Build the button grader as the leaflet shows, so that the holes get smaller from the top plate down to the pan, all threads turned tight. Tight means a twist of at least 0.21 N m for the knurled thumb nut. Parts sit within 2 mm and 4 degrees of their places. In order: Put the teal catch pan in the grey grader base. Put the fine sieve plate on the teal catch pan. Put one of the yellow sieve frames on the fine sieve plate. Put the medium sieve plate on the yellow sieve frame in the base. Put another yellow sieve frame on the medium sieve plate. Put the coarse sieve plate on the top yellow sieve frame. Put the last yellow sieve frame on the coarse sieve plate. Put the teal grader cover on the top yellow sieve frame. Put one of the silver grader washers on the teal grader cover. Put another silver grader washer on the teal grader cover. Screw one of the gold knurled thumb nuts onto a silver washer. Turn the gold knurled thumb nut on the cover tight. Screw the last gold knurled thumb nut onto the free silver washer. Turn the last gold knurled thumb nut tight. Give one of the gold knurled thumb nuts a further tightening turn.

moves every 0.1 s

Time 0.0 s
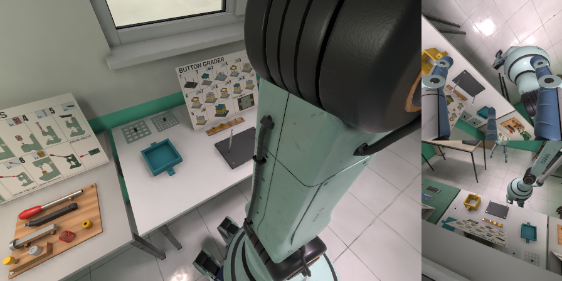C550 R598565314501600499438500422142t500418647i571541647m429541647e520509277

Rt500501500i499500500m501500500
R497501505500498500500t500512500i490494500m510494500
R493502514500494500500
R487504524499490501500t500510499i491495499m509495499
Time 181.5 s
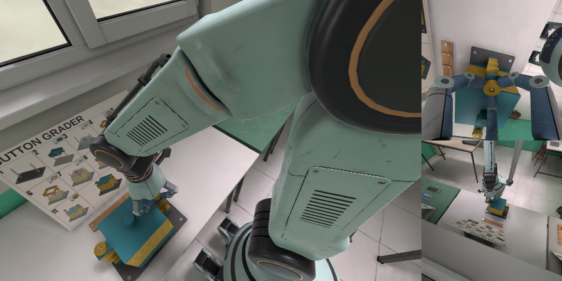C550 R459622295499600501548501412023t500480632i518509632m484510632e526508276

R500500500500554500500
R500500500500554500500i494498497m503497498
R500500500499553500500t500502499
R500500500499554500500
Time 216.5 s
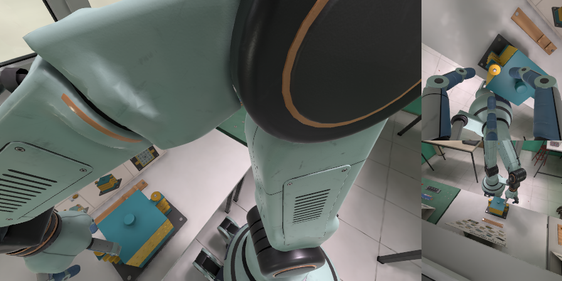C550 R436607260499600500554500584069t500458646i538522645m463521645e514510276

R510466492
R507474494t500499500
R503487497
R501496499
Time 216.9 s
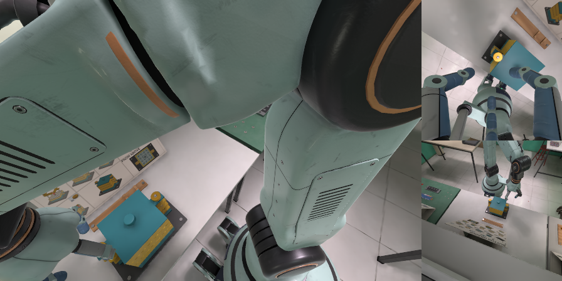C550 R439595258499600500554500584070t500457645i538522646m463521645e520509277

hold
hold
hold
hold
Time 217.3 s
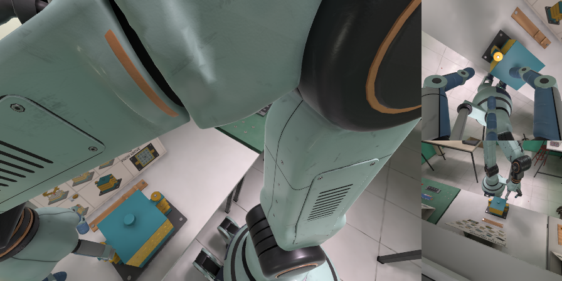C550 R439595258499600500554500584070t500457645i538522646m463521645e521509277

hold
hold
hold
hold
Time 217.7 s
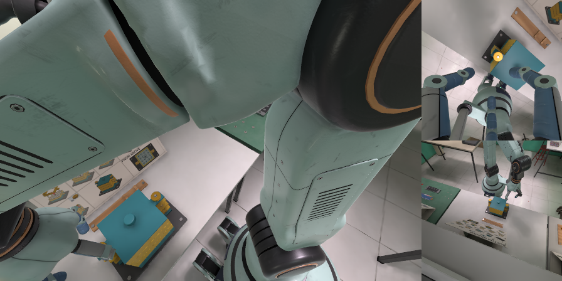C550 R439595258499600500554500584070t500457645i538522646m463521645e521509277

done
